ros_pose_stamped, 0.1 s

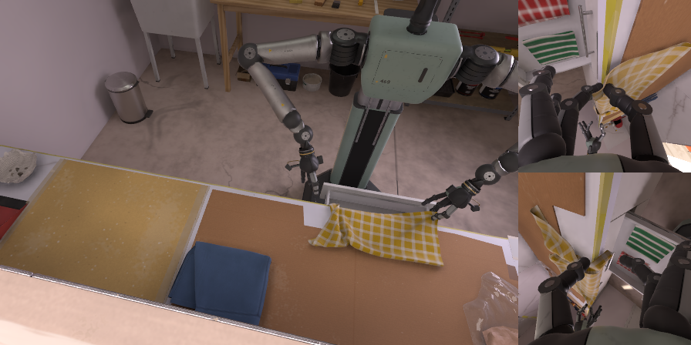R 445 -236 884, 49 36 -79, -76 -26 -59, 45, tips 0 -32 145, 23 101 131, 0 31 147, -23 101 131. L 458 237 884, 41 -49 -77, 89 2 46, 0, tips 0 7 145, 23 -77 145, 0 -9 148, -23 -77 146. Base. Camera 1230 -285 1979, -59 -14 -79, -23 97 1
right_pose: {position: {x: 0.4445, y: -0.2356, z: 0.8841}, orientation: {x: -0.786, y: 0.527, z: -0.112, w: 0.302}}
right_gripper: {position: 0.0445}
right_thumb: {thumb_x: 0.0000, thumb_y: -0.0317, thumb_z: 0.1450}
right_index: {index_x: 0.0230, index_y: 0.1007, index_z: 0.1310}
right_middle: {middle_x: 0.0000, middle_y: 0.0306, middle_z: 0.1465}
right_ring: {ring_x: -0.0230, ring_y: 0.1009, ring_z: 0.1307}
left_pose: {position: {x: 0.4582, y: 0.2374, z: 0.8836}, orientation: {x: 0.701, y: 0.626, z: -0.012, w: 0.342}}
left_gripper: {position: 0.0000}
left_thumb: {thumb_x: 0.0000, thumb_y: 0.0068, thumb_z: 0.1451}
left_index: {index_x: 0.0230, index_y: -0.0771, index_z: 0.1455}
left_middle: {middle_x: 0.0000, middle_y: -0.0086, middle_z: 0.1482}
left_ring: {ring_x: -0.0230, ring_y: -0.0773, ring_z: 0.1456}
base: {forward: 0.0000, left: 0.0000, turn_left: 0.000}

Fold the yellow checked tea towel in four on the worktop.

right_pose: {position: {x: 0.4413, y: -0.2412, z: 0.8857}, orientation: {x: -0.797, y: 0.498, z: -0.125, w: 0.318}}
right_gripper: {position: 0.0440}
right_thumb: {thumb_x: 0.0000, thumb_y: -0.0320, thumb_z: 0.1449}
right_index: {index_x: 0.0230, index_y: 0.1036, index_z: 0.1280}
right_middle: {middle_x: 0.0000, middle_y: 0.0311, middle_z: 0.1465}
right_ring: {ring_x: -0.0230, ring_y: 0.1032, ring_z: 0.1285}
left_pose: {position: {x: 0.4581, y: 0.2375, z: 0.8837}, orientation: {x: 0.701, y: 0.626, z: -0.012, w: 0.342}}
left_thumb: {thumb_x: 0.0000, thumb_y: -0.0055, thumb_z: 0.1396}
left_index: {index_x: 0.0230, index_y: -0.0768, index_z: 0.1457}
left_middle: {middle_x: 0.0000, middle_y: 0.0128, middle_z: 0.1377}
left_ring: {ring_x: -0.0230, ring_y: -0.0772, ring_z: 0.1457}
base: {forward: 0.0001, left: 0.0000, turn_left: 0.000}
